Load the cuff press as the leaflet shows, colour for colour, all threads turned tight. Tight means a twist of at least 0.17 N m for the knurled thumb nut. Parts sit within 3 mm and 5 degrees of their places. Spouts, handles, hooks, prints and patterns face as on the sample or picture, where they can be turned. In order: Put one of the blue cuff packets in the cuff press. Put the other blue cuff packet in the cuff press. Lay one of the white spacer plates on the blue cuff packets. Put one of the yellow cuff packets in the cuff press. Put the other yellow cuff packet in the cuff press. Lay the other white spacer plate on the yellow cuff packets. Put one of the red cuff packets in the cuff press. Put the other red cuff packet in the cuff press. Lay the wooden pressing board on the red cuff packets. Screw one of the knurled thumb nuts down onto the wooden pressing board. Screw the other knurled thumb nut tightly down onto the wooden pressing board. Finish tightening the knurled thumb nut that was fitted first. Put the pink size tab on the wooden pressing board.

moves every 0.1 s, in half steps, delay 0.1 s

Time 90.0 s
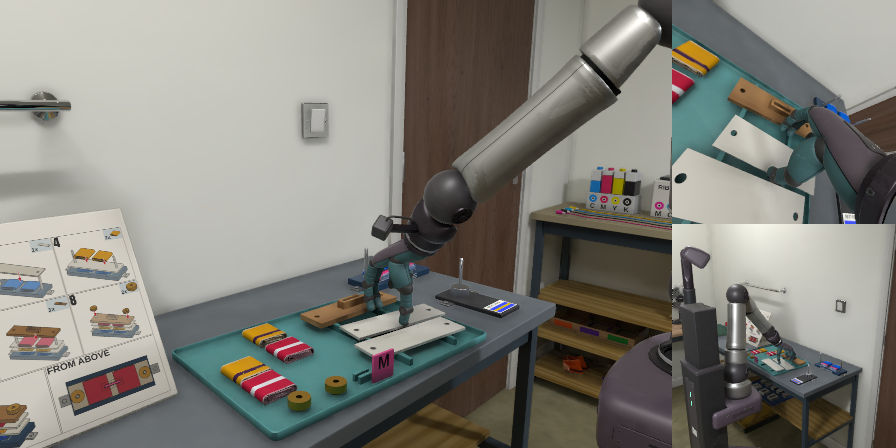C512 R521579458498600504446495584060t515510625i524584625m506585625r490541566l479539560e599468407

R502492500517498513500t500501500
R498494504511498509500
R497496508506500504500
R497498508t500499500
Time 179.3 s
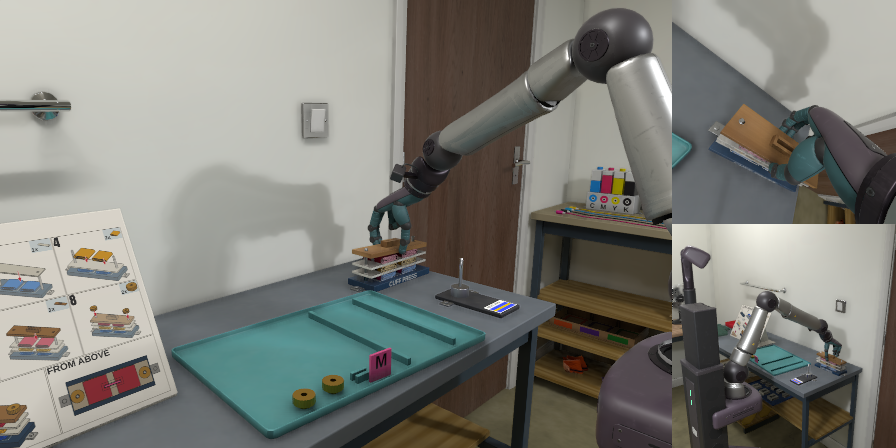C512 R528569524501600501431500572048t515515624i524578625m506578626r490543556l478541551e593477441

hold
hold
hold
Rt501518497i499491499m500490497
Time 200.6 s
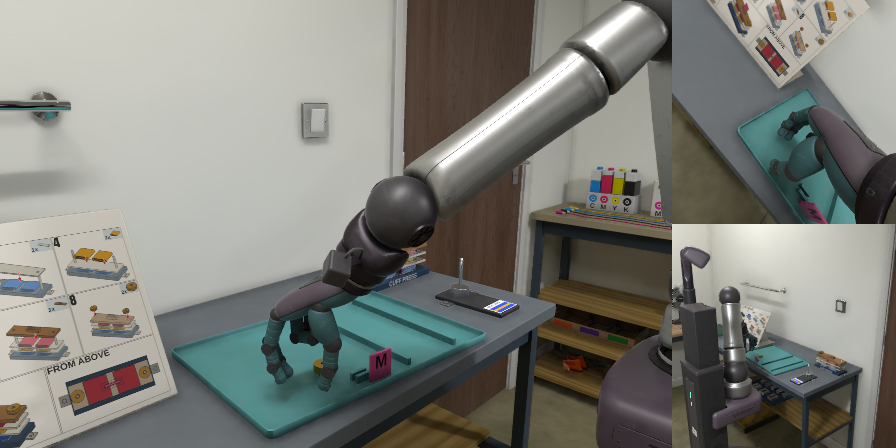C512 R488576397500600500410500544039t515520625i524574625m507574625r490541566l479539559e586473397

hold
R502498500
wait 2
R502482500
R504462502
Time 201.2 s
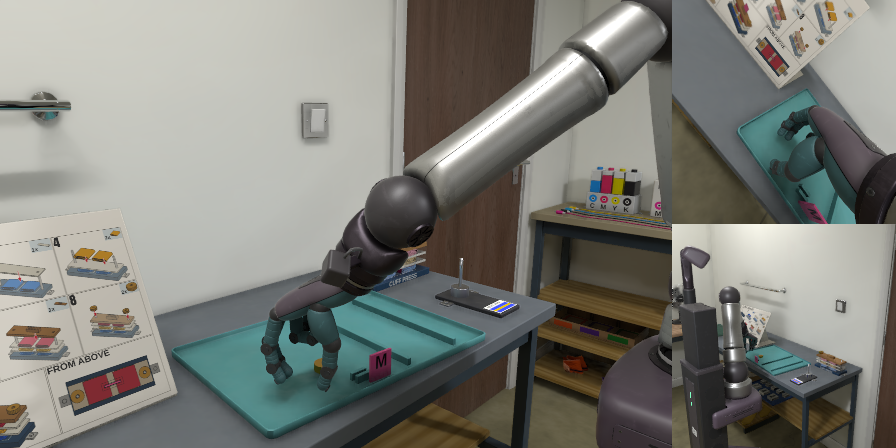C512 R488576397500600500410500544039t515520625i524574625m507574625r490541566l479539559e586473397

R505436510500504502500
R508424523500510500500
R515432545500520500500
R521454568498528500500
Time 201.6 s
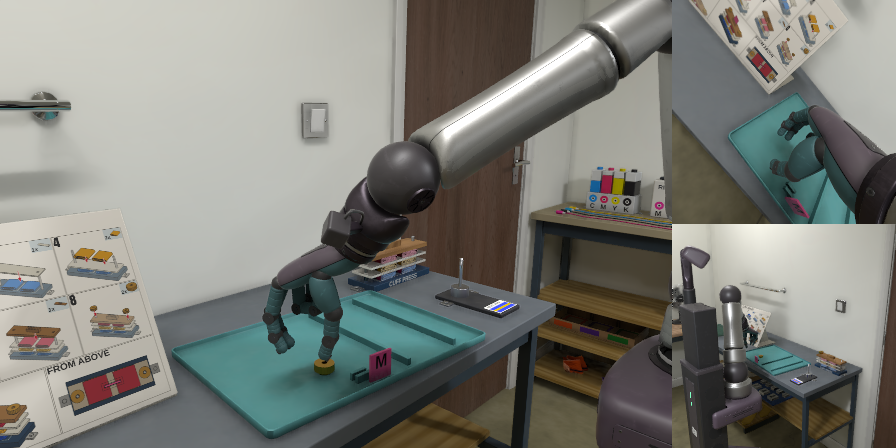C512 R489564401500600500413500549039t515520625i524574625m507574625r490541566l479539559e592470400

R524490580500534500500
R525522576500534500500
R520550560500532500500
R515566545500528500500
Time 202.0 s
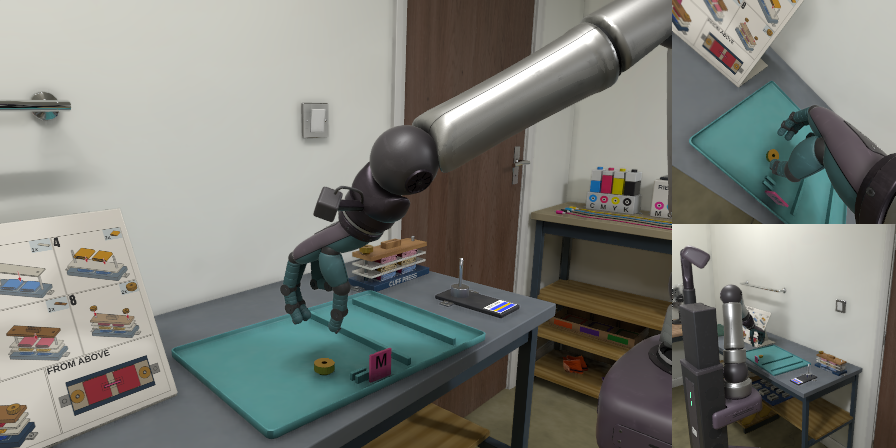C512 R493567415500600500426500567039t515520625i524574625m507574625r490541566l479539559e593470400

R508564527500520500500
R505552512
R502530504
hold
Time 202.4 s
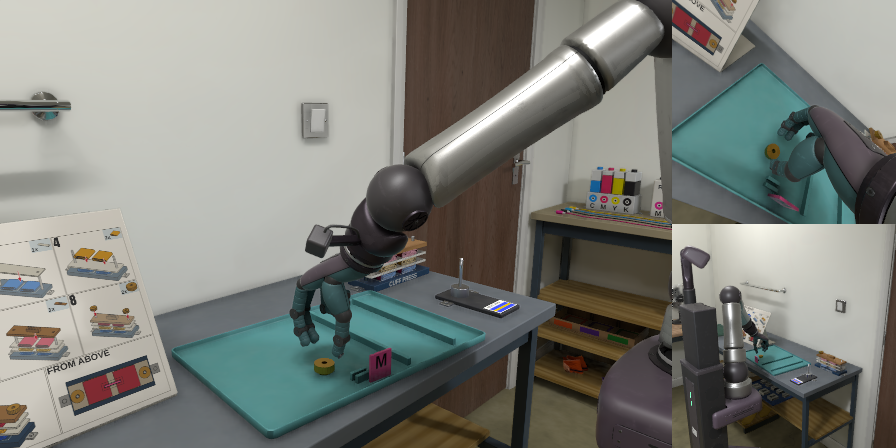C512 R494576417500600500431500572039t515520625i524574625m507574625r490541566l479539559e588472398

R502502500
hold
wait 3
R502512502t500505499i499498500m500498499
R504526504t501517496i499493499m499492498r500500498l500500499
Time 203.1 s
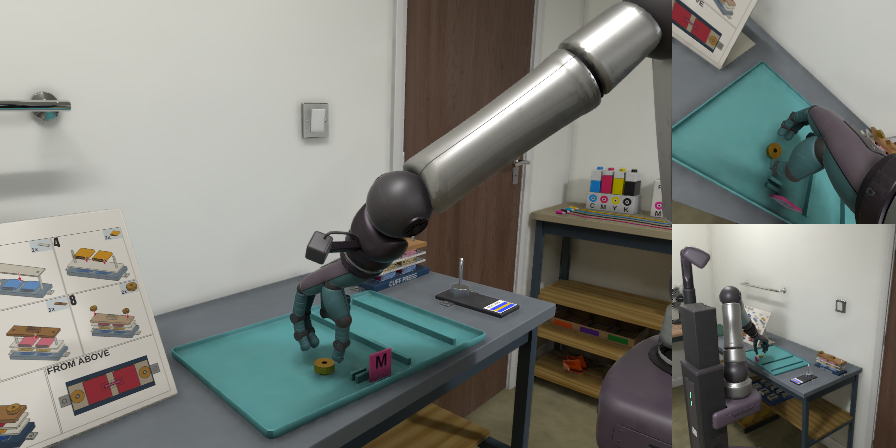C512 R494577417500600500431500572038t515521625i524574625m507574625r490541566l479539559e587473398

R504534504t500507499i499498500m500497499r500500499l500499500
R504530502t501517496i499492499m499491498r500500498l500500499
R502518500t499492502i500501501m500501501r500500501l500500501
Rt499491502
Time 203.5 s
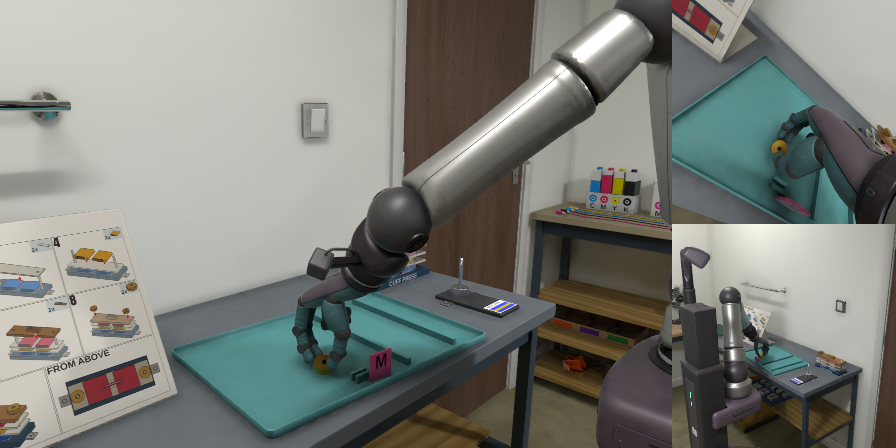C512 R494582418500600500431500572019t515534622i523568625m506567624r490541565l479539559e584474396

R502502500t500486503
Rt500491501
Rt500499500
Rt500508500i501494500m500496501
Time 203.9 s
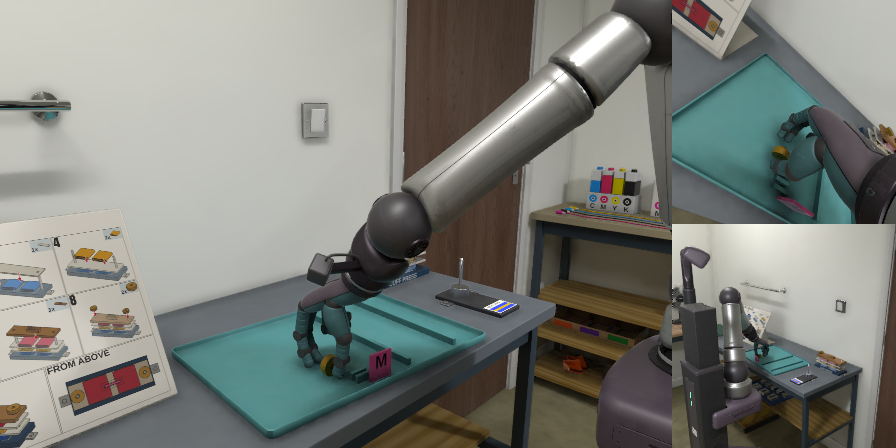C512 R494583418500600500431500572035t515520625i523570626m506570625r490541566l478539559e584474396

Rt500508500
Rt500507500i500494500m500495500
Rt500505499i499497499m500498499
Rt501516496i499492498m500492497r500500498l501500498
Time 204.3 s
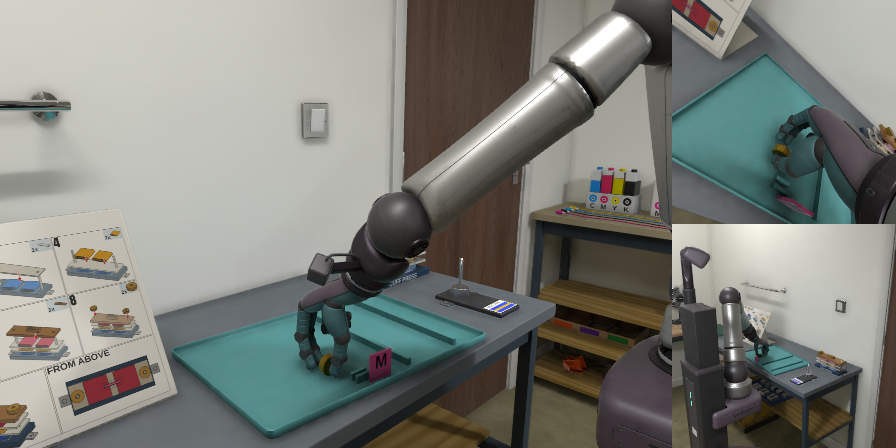C512 R494582418500600500431500572021t515528625i524564626m506565625r490541566l478539559e584474396

Rt503525491i498488496m500488495r500500497l501500497
R502496502i499489497
R501480508t500493502i501504501m500503502r500500501l500500502
R499460520t499491502l500500502
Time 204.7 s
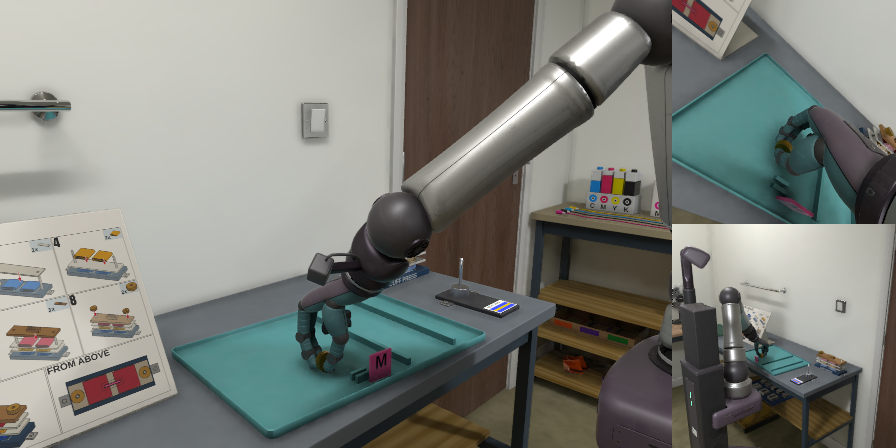C512 R494582418500600500431500572009t516537623i523560625m507561624r490540564l479539557e584474397

R497444544500498500500t499490502i501505501m500504502
R495438572500496500500t499495501i500502501m500501501l500500501
R493440598500494500500t500500501
R492444612t500502500i499499500m500499500
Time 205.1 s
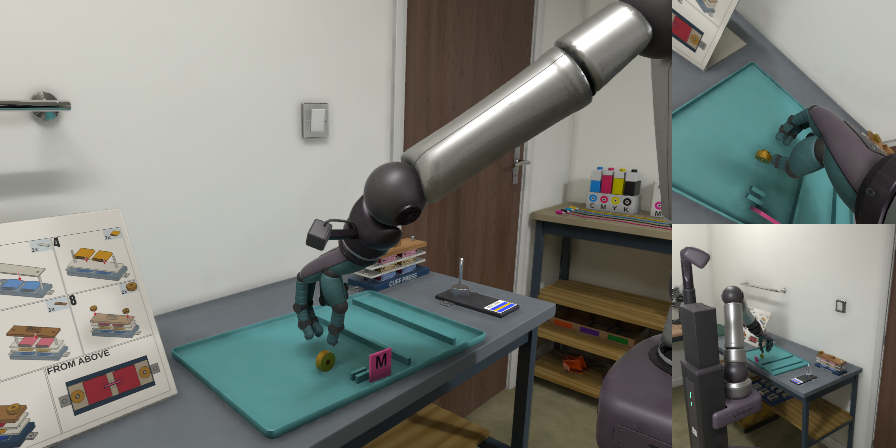C512 R493572429500600500429500571021t515528625i524564626m506564626r490541566l479539559e589471403

R492450618500494500500m500499499
R492456622
R494462622500494502500
R495466622500494502500
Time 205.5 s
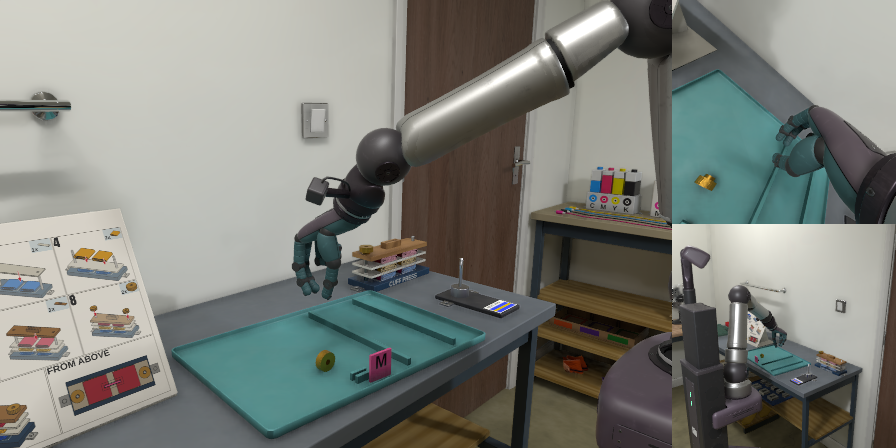C512 R491564450500600499427501568018t515530625i523564626m506563625r490541566l479539560e589471411

R499466622502494500500
R505464623502494500500
R513464623500492500500
R523464624500490502500
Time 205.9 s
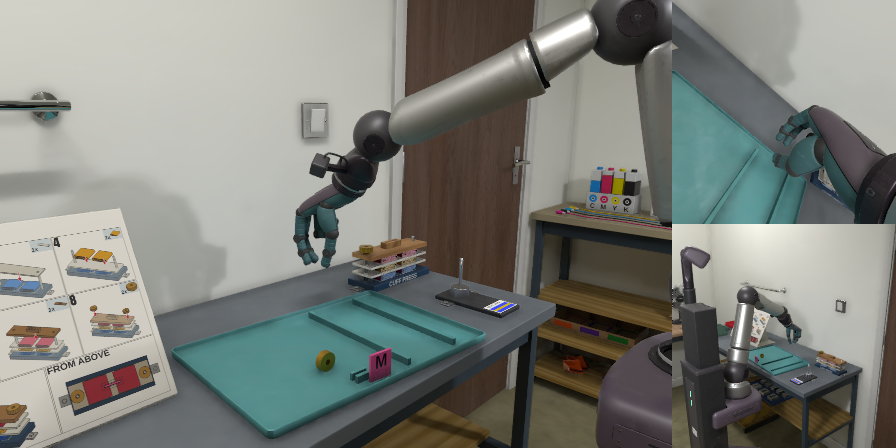C512 R491558472500600500424500565018t515530625i523564626m506563625r490541566l479539560e588473421

R536466621500490502500
R548466618502490502500
R560468610500490500500
R573470603500488500500
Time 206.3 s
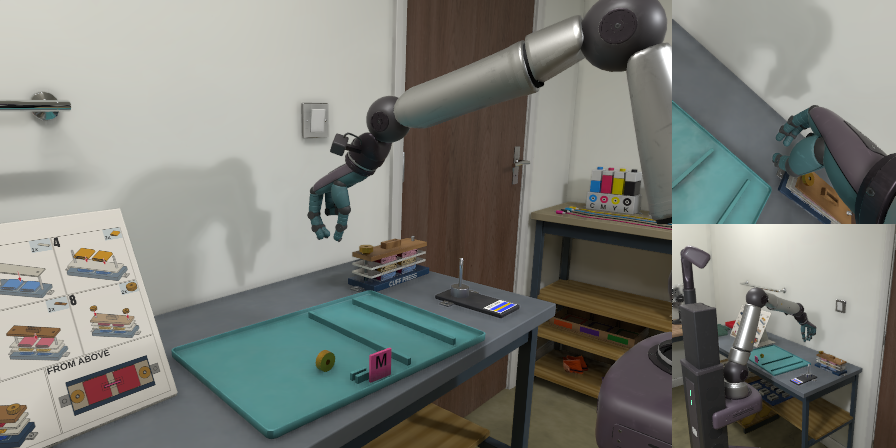C512 R499552494500600500420500561018t515530625i523564626m506563625r490541566l479539560e592474431

R581472598500486500500
R590476594500486500500
R592482593500484500500
R594488591500484500500
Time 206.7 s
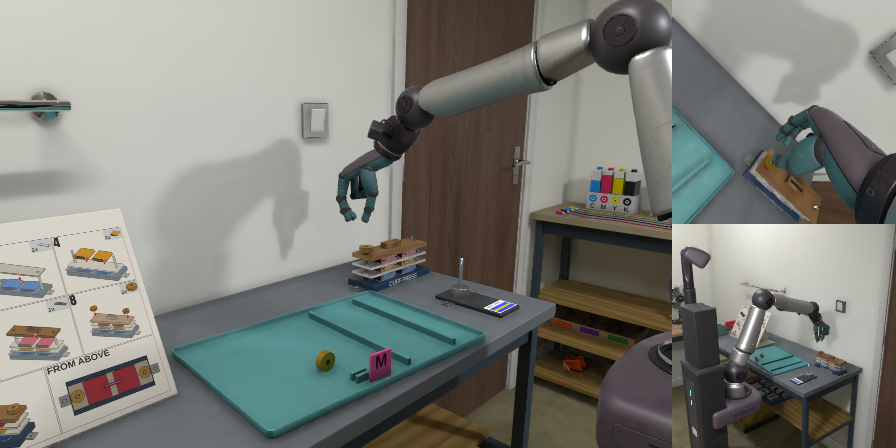C512 R514548511500600500416500554018t515530625i523564626m506563625r490541566l479539560e600474439

R594496589500482500500
R594506587500478500500
R594520585500476500500
R590534582502474502500
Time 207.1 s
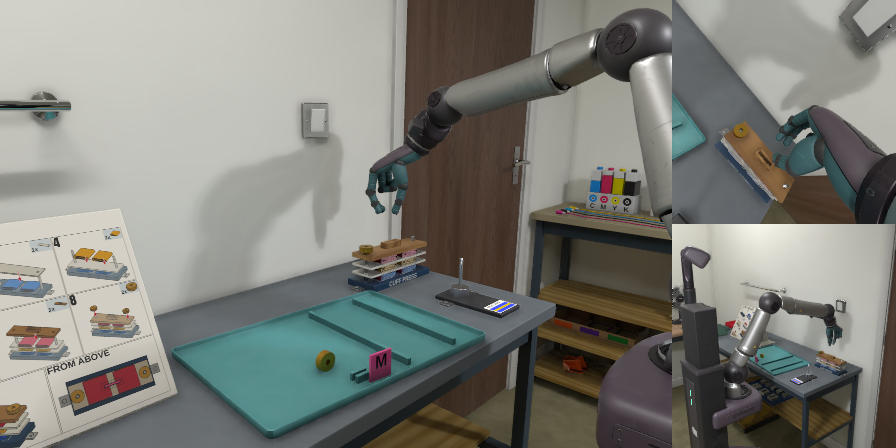C512 R530549527500600500409500542018t515530625i523564626m506563625r490541566l479539560e607477449

R576548565500474502500
R557558548500476500500
R534552526500484500500
R519540513
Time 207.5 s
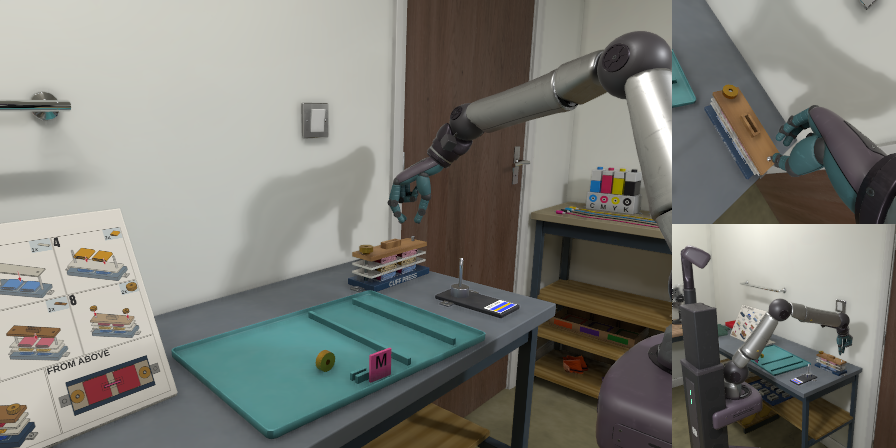C512 R541558537500600500404500529018t515530625i523564626m506563625r490541566l479539560e612483459

R508520503
hold
hold
hold
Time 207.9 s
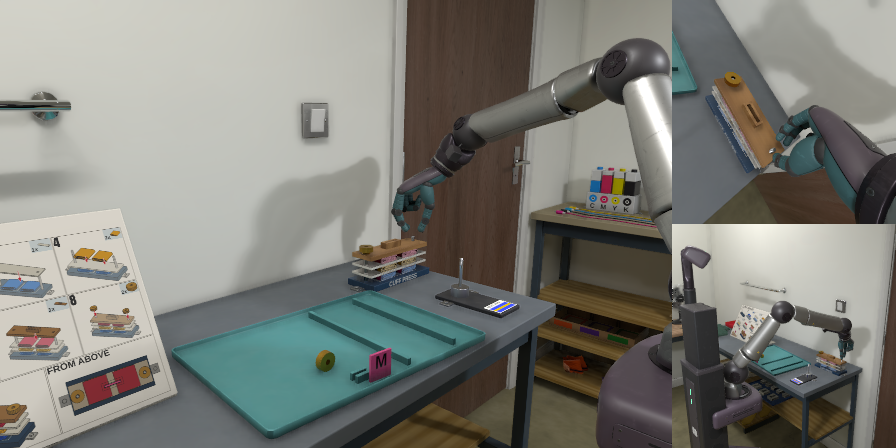C512 R542561537500600500404500528018t515530625i523564626m506563625r490541566l479539560e613484460

hold
hold
R498500498
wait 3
R498478496t500495500i500505500m500506500
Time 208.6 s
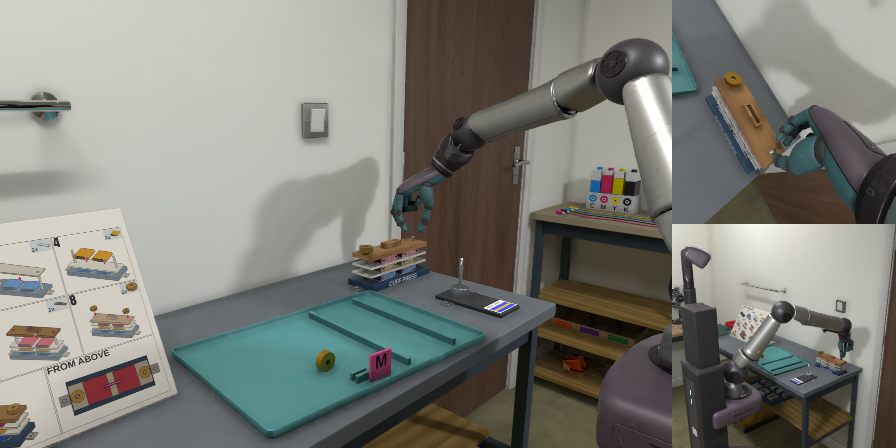C512 R542561537500600500404500528018t515530625i523564626m506563625r490541566l479539560e613484460

R491456489500504500500t500490500i500510500m500511500
R472432474500512500500
R453424457500522500500
R432426437500526500500
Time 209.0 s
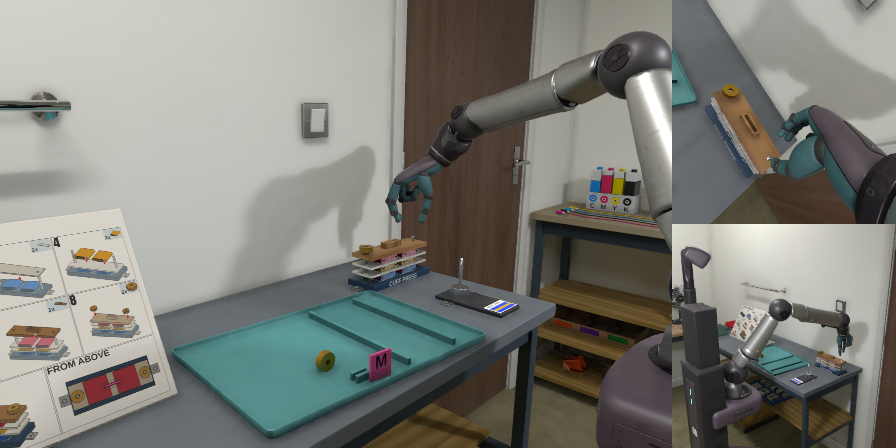C512 R538552534500600500406500534037t515521625i523573626m506573625r490541566l479539560e611480455

R419438424500528500500
R412454412500526500500
R410466406502524500500
R413476400502520500500
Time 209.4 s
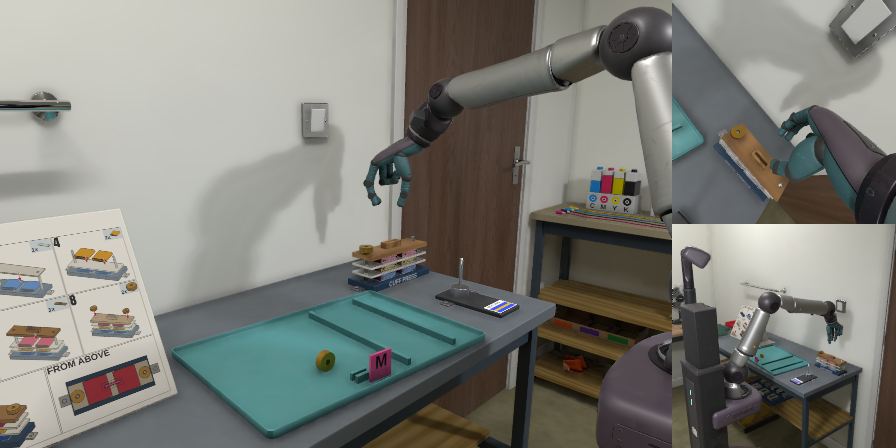C512 R520542517500600500414500551038t515520625i523574626m506574625r490541566l479539560e604474442

R415484398500518500500
R417492396500516500500
R419500394500514500500
R426506389500512500500
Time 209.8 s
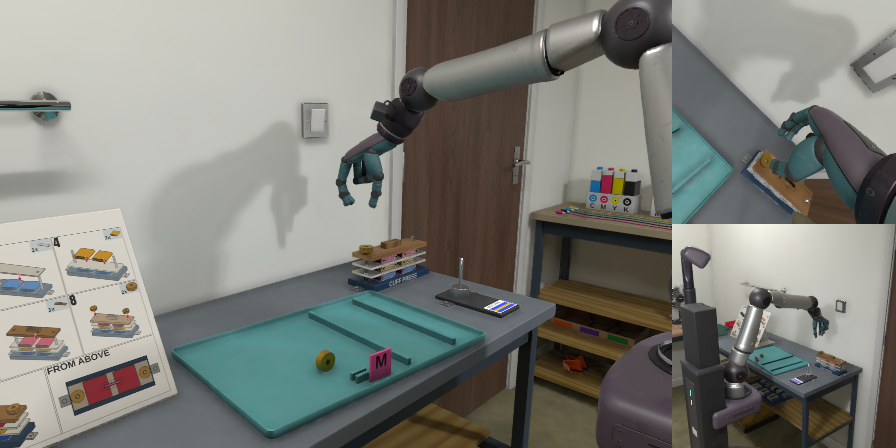C512 R507541501500600500418500558038t515520625i523574626m506574625r490541566l479539560e599472432

R434512385500512500500
R446516378500512500500
R459522375500512500500
R471528372500510502500
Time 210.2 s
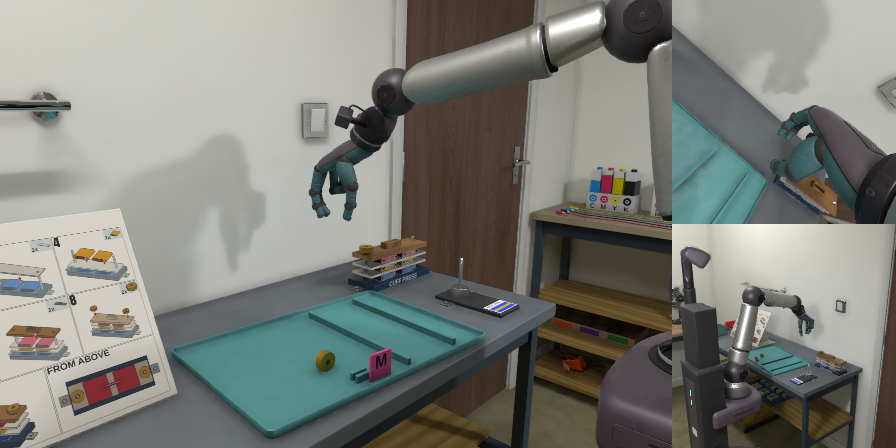C512 R496544479500600500423500564038t515520625i523574626m506574625r490541566l479539560e595471423

R481532372500508502500
R489536371500508500500
R495538371500508500500
R501540372
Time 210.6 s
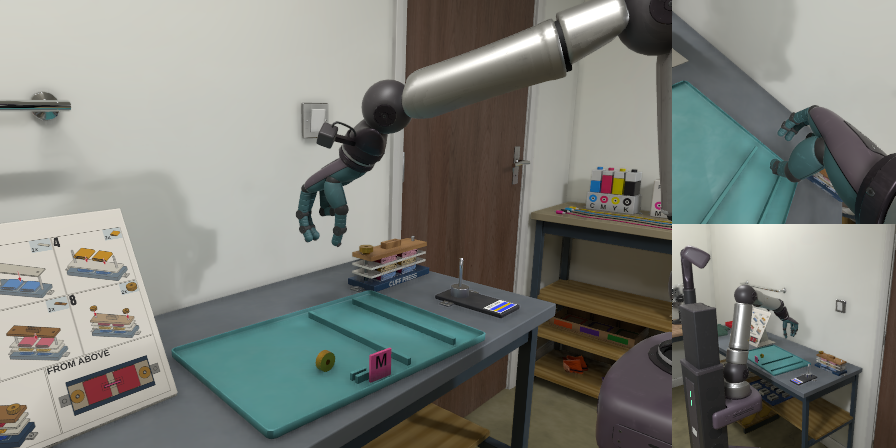C512 R493550456500600501426500568038t515520625i523574626m506574625r490541566l479539560e596469415

R505544374498506500500
R507548376498506500500
R506556380498506500500
R508564390500506500500
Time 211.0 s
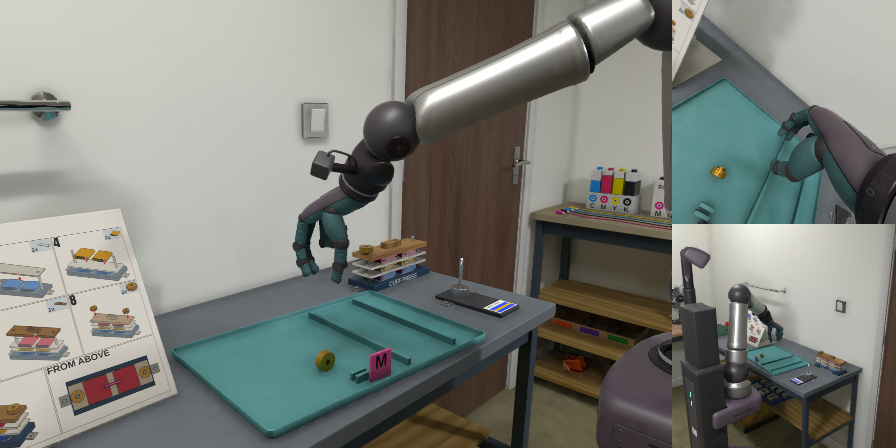C512 R494559434500600500429500570038t515520625i523574626m506574625r490541566l479539560e595469409

R507568406500506500500
R505564434
R503554462
R503534484
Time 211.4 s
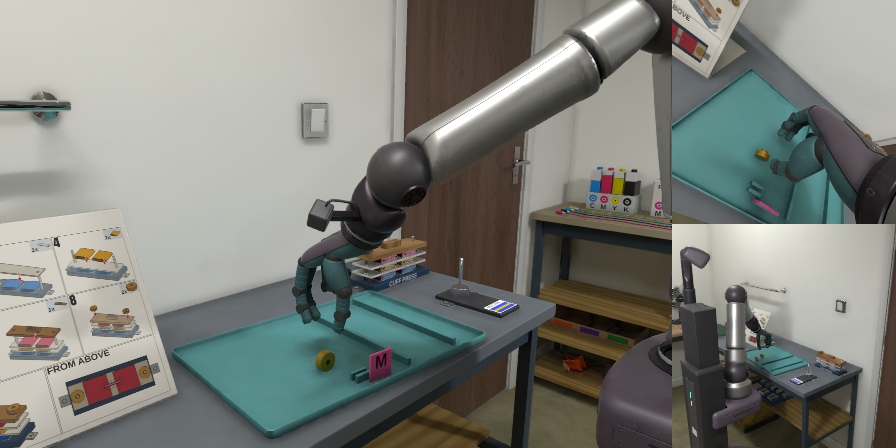C512 R494571421500600500431500572038t515520625i523574626m506574625r490541566l479539560e590471405

hold
hold
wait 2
R496512504
R490524505
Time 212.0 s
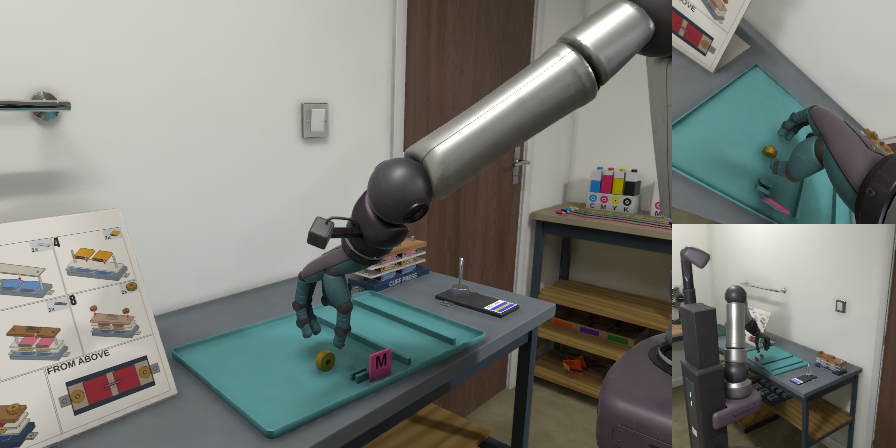C512 R494573420500600500431500572038t515520625i523574626m506574625r490541566l479539560e589471405

R489530507
R494526506
R495516508
R495508508
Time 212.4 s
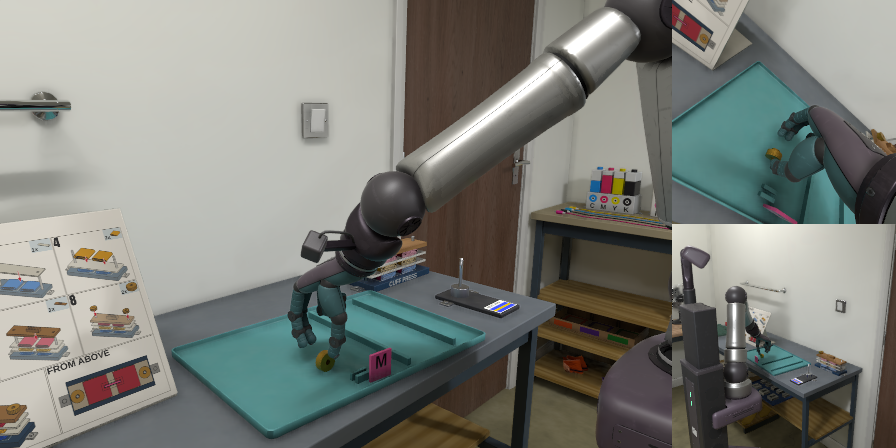C512 R492578421500600500431500572038t515520625i523574626m506574625r490541566l479539560e585473404

R493500510
R493498510
R493498512
R493496510
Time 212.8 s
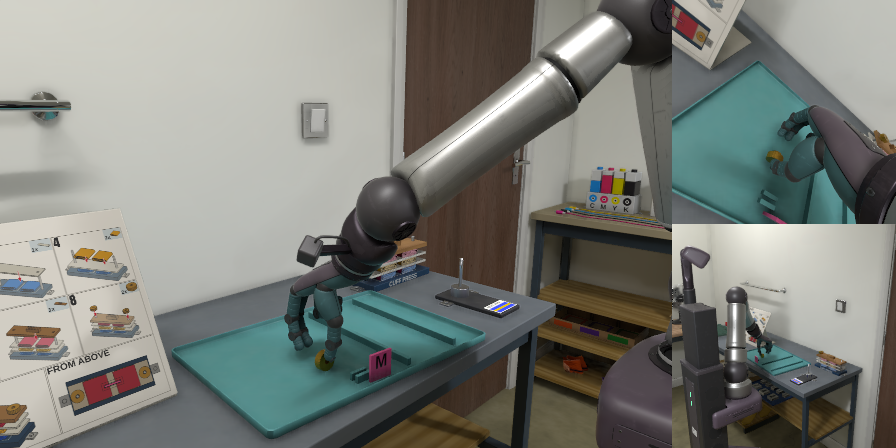C512 R491578423500600500431500572038t515520625i523574626m506574625r490541566l479539560e583474405

R496490506
R500486500
R506484496
R511488493
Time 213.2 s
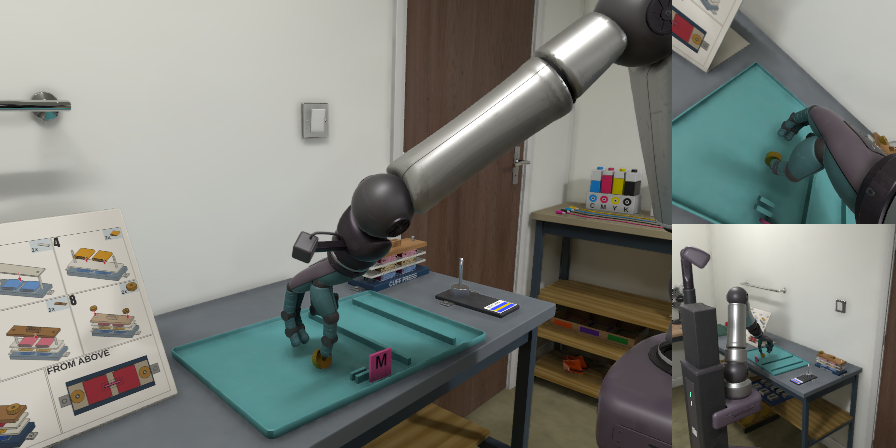C512 R490577424500600500431500572038t515520625i523574626m506574625r490541566l479539560e584473405

R509492493
hold
hold
hold
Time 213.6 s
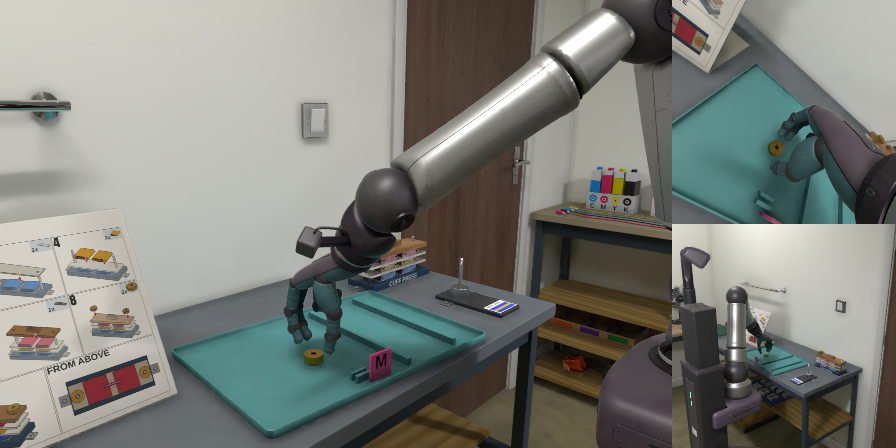C512 R491576423500600500431500572038t515520625i523574626m506574625r490541566l479539560e585473405

R500504506
R497512512
R497520514
R499524508
R502524502
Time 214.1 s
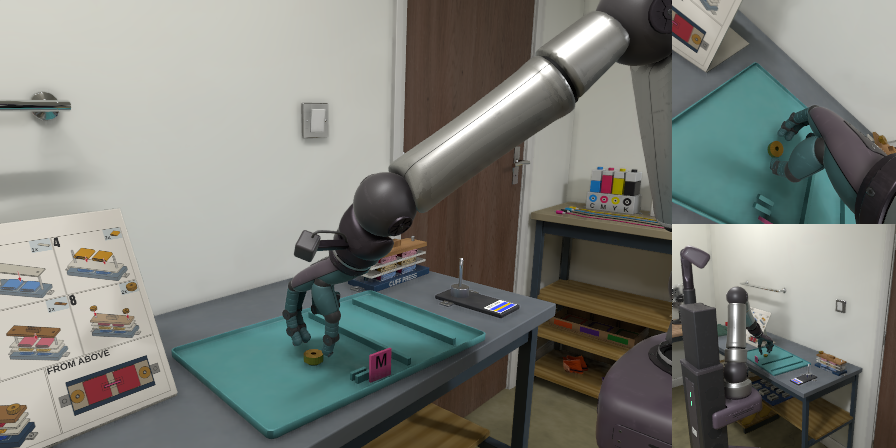C512 R490579424500600500431500572038t515520625i523574626m506574625r490541566l479539560e582474405

R502522500
R502516500
hold
hold
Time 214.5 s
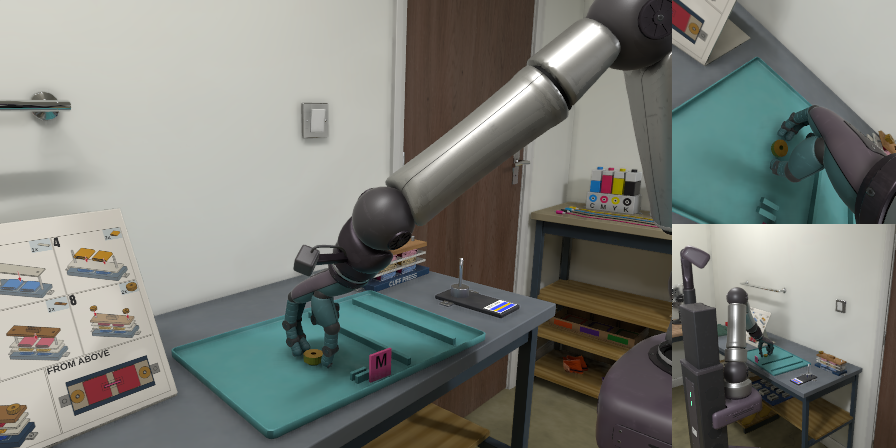C512 R490582424500600500431500572038t515520625i523574626m506574625r490541566l479539560e581475404

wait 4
R504498500
hold
hold
hold
Rt500506500i500493500m500494500
Rm500490500
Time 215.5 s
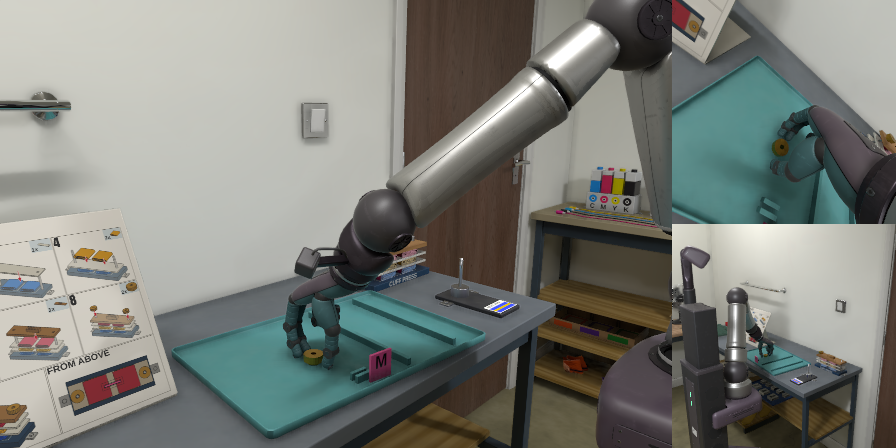C512 R490582424500600500431500572037t515521625i523572626m506573625r490541566l479539560e581475404

Rt500506499i500493499m500493500
Rt500505500i500494500m500495500
Rt500504500m500497500
Rt500501500
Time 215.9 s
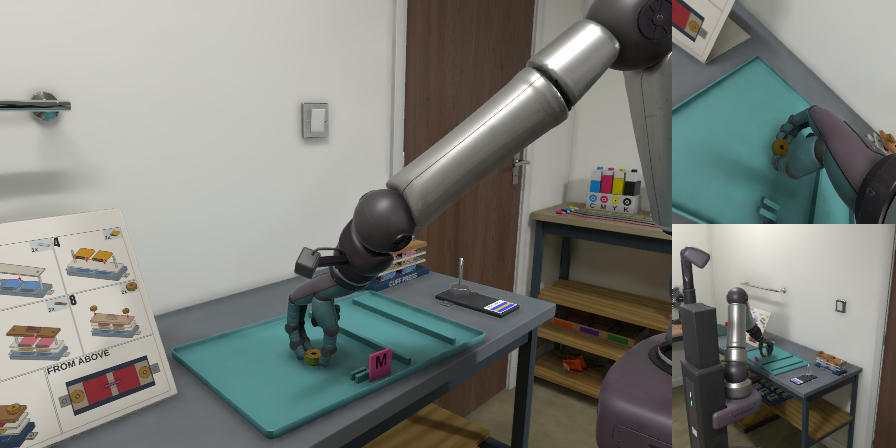C512 R490582424500600500431500572023t515527625i524565626m506565625r490541566l479539560e581475404

R502498500t502515495i499493497m500493497r500500499l500500499
Rt503529489i498486495m499487494r500500497l501500497
Rt503529489i498487495
Rt503527490i498485495m499487494r500500497
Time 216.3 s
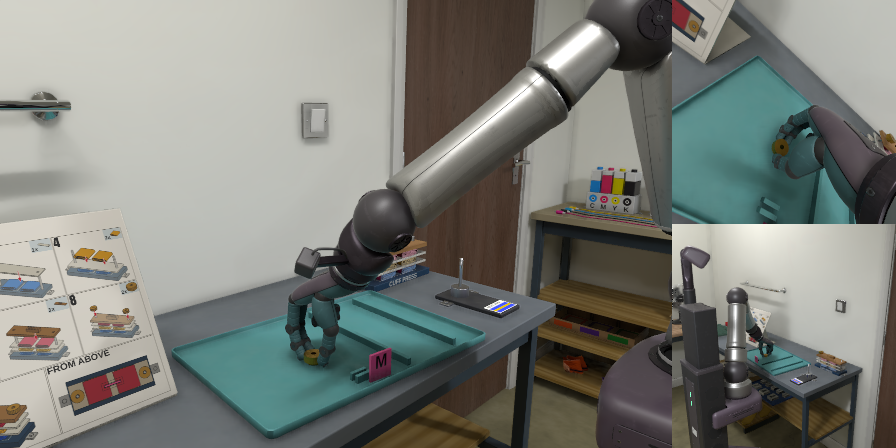C512 R490583424500600500431500572019t515530624i524564625m506563625r490541563l479539557e581475404

R502496500t503525491m500487495r500500497l501500497
R502492500t502523492i498486495m500488495
R502486500t502521493i498488496m500490496r500500497
Rt502518495i498490497m500491497r500500497l500500498
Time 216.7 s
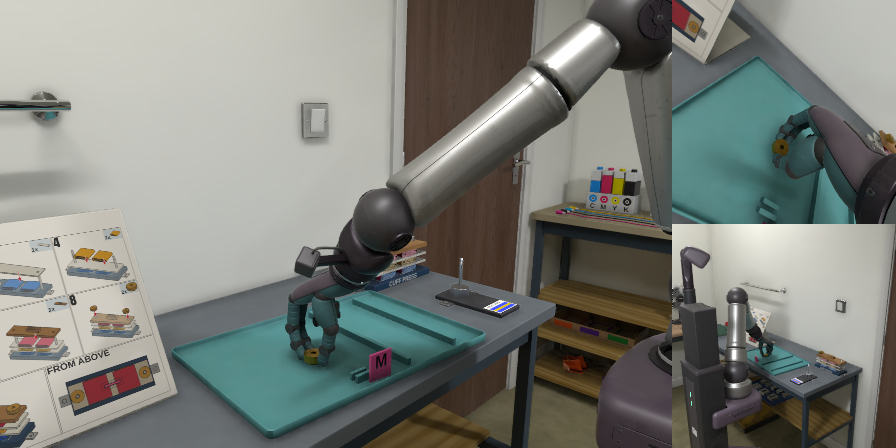C512 R490582424500600500431500572019t515529624i524563625m506563625r490540560l480539555e581475404

Rt502516495i499491497m500492497l500500498
Rt502515496i499492498m500493498r500501497
Rt501514496i499493498l500501499
Rt501512497m499494498l500501499
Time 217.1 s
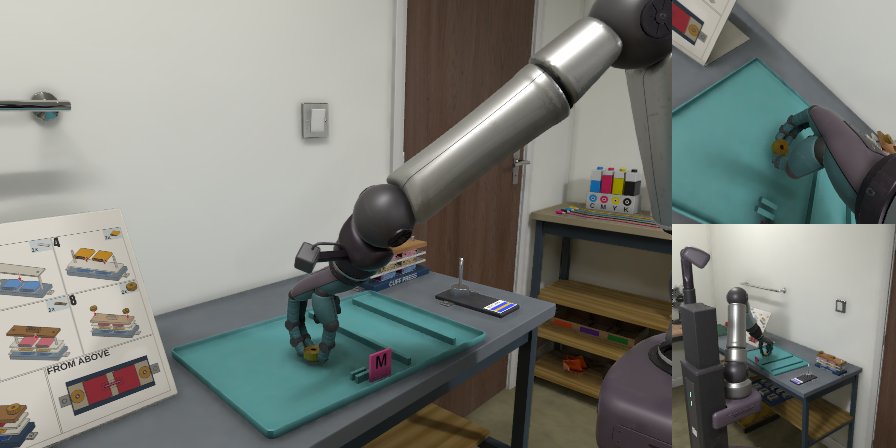C512 R490581424500600500431500572020t515529624i524564625m507564626r491541557l479539552e582474405

R502494500t501511497i499494498r499501499
R501478508l500501499
R501458520t501511497r499501499
R501440546500498500500t501512497i499493498r500502499l500501499
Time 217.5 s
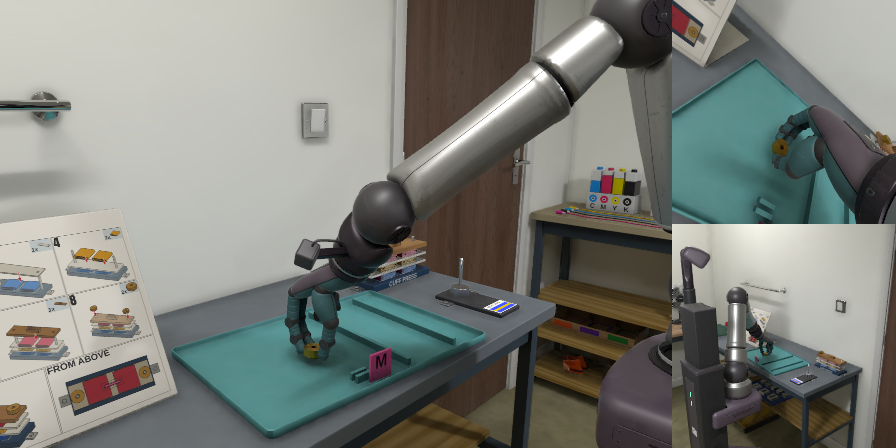C512 R490578426500600500430500572020t515528624i524564625m506563626r490542556l478541551e583474405

R501432574500496500500t502514496i498492498m500493497
R501432600500494500500t502515496l500501500
R502438614500494502500
R501446622500494502500
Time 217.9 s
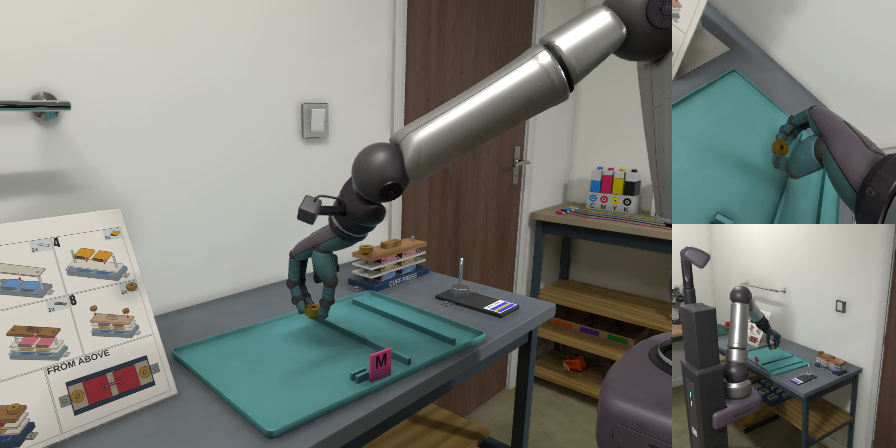C512 R490567441500600500428500570020t515528624i523564626m506563625r490543556l478542551e588472412

R501452626500494502500t501515496
R503456629500494500500
R507458629500494500500
R515458627500492500500
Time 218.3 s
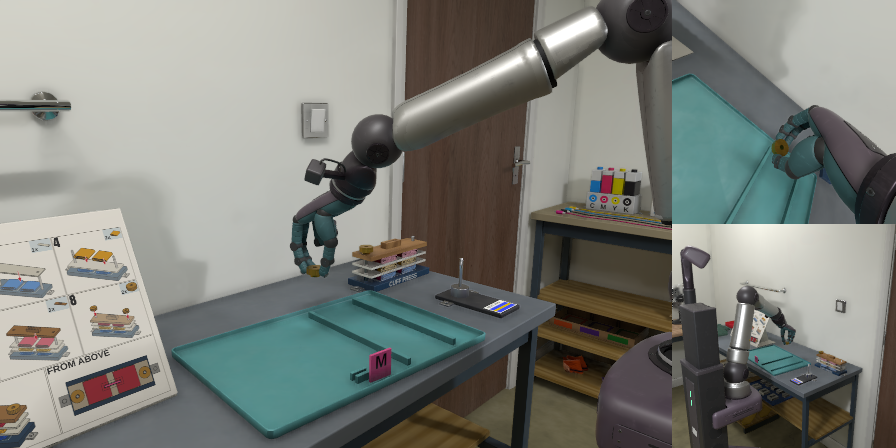C512 R490559464500600500426500567020t515528624i523564626m506563625r490543556l478542551e590472421

R523460628502492500500
R533462625502490500500
R542464623500490502500
R556466618500488502500t501514496
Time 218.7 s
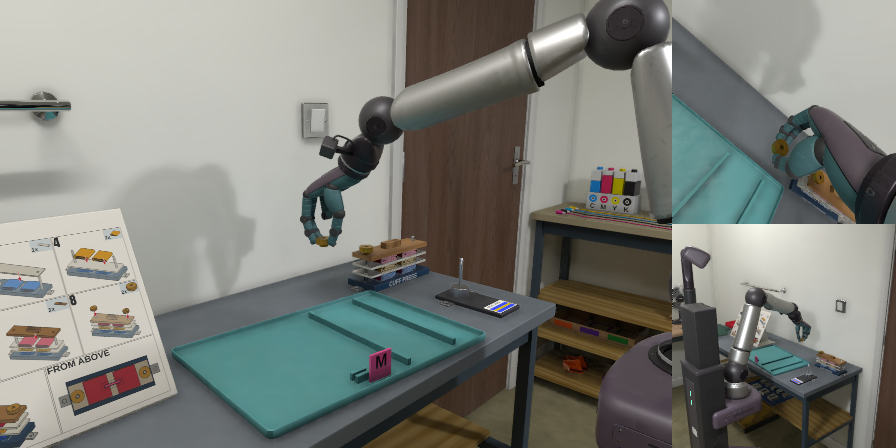C512 R495552486500600500422500563020t515528624i523564626m506563625r490543556l478542551e592473430

R568468613500488500500
R581472606502486500500
R589476600500486500500
R595482597500484500500
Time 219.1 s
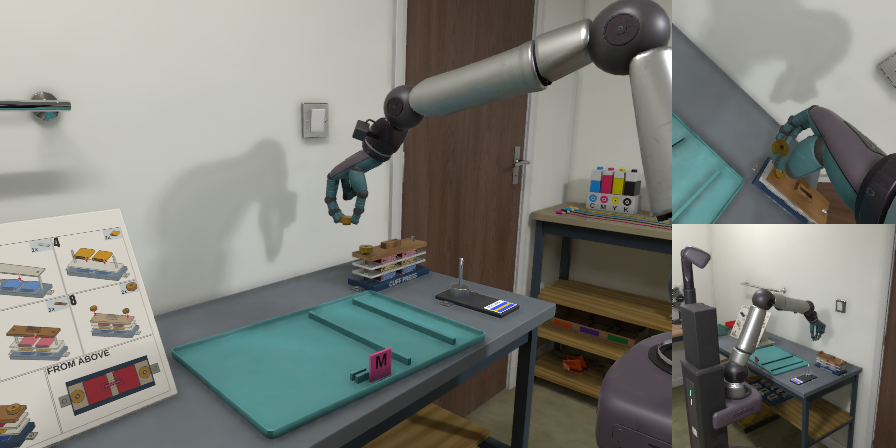C512 R508548506500600500418500557020t515528624i523564626m506563625r490543556l478542551e600474439

R596488595500482500500
R598498593500480500500
R600508591500478500500
R600524587500476500500
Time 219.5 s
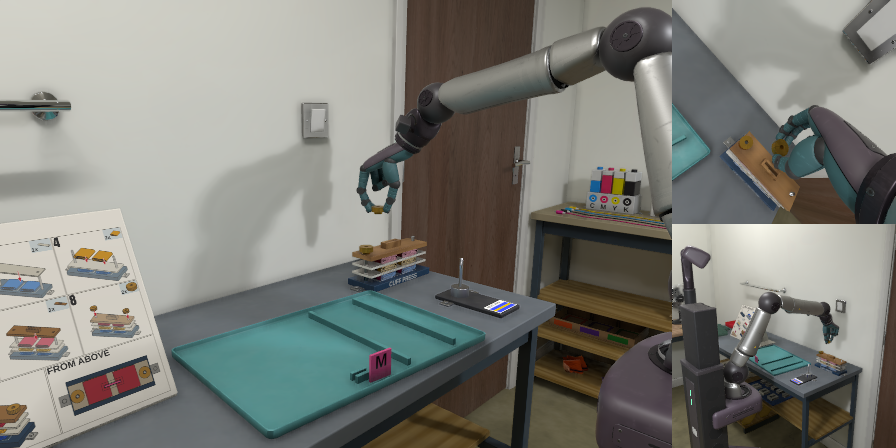C512 R525547523500600500411500547020t515528624i523564626m506563625r490543556l478542551e608476448

R597538579500472500500
R580552564500474500500
R561560548500476502500
R536554527500484500500
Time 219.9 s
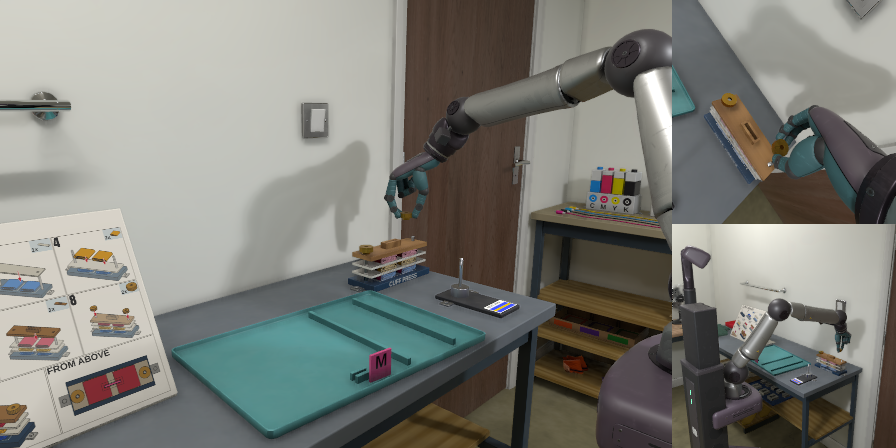C512 R540555535500600500405500532020t515528624i523564625m506563625r490543556l478542551e616483459

R519540513500490500500
R506520502
hold
hold
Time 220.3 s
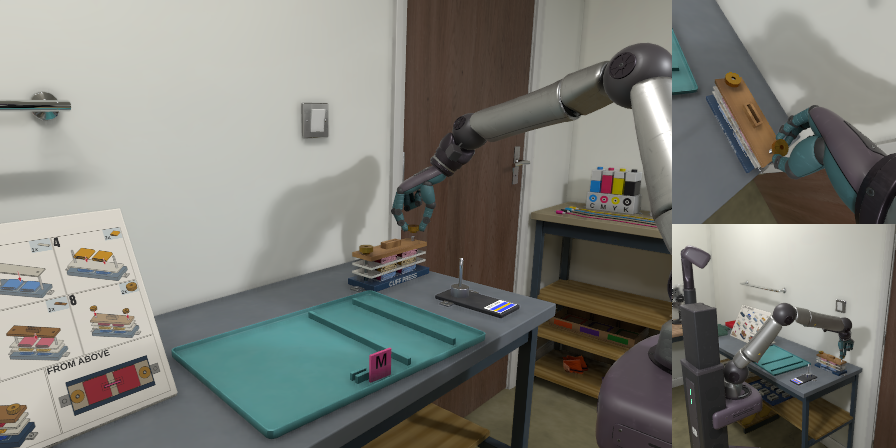C512 R542561537500600499404500528020t515528624i523564626m506563625r490543556l478542551e617485463

hold
R502498498
hold
R502500498
R500504498
R500508498
R500510498
